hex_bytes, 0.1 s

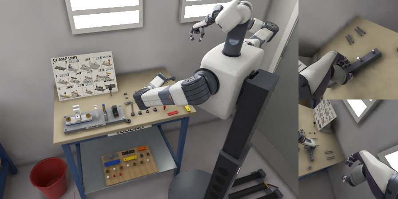R 331 630 1427, 0 100 1, -85 0 53, 36, tips 15 21 124, 24 72 125, 6 72 125, -10 40 66, -22 39 59. L 68 996 1290, 0 100 -1, 32 -1 -95, 14, tips 16 -31 124, 23 -60 125, 4 -60 125, -13 -60 122, -28 -60 110. Base. Camera 1015, 1 63 77, 100 -2 0

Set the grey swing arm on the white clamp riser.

800800800800800800A0A8008008008008008008008008008008008008008008008068077DA800800800FEB8008008007FF80F7F38008008008067EF7FB800800800800800800
